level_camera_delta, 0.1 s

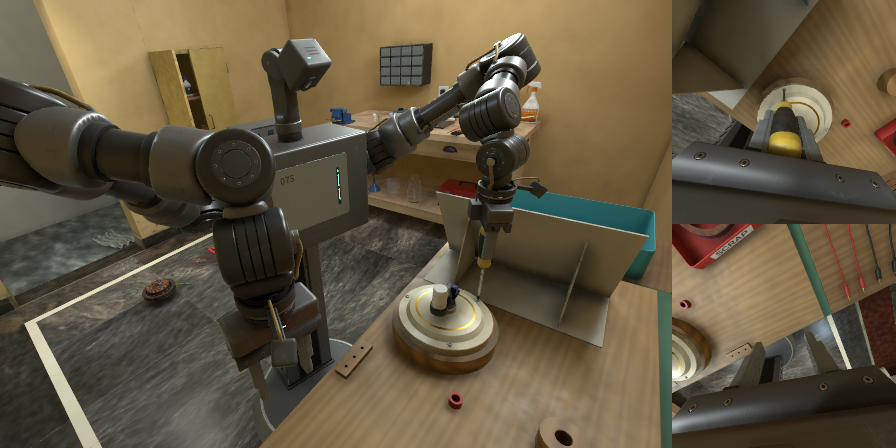R -98 387 289, 1 100 -1, -82 0 -57, 56. L 296 409 594, 0 100 1, -18 1 -98, 29. Base. Camera 634, -3 48 88, 100 7 0

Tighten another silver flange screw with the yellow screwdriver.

R501500499 L502503501499564500471 B500500500
